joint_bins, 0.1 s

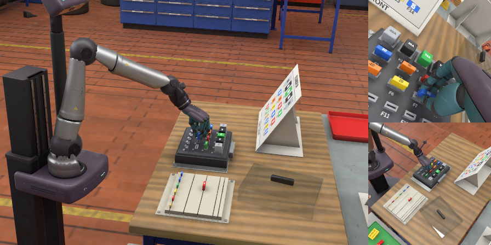R joints -66 16 -24 101 -26 33 53, 458 334 84, 4 2 -100, 98 19 4, 3, tips 15 36 124, 24 53 126, 5 54 125, -10 42 56, -22 42 51. Torso joints 548. Base. Camera 1057 -1339 935, -34 85 -41, 92 38 3

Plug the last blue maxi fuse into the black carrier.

127 129 127 130 126 125 131 0 128 128 128 128 128 128 128 128 128 128 128 128 128 128 128 128 128 128 128
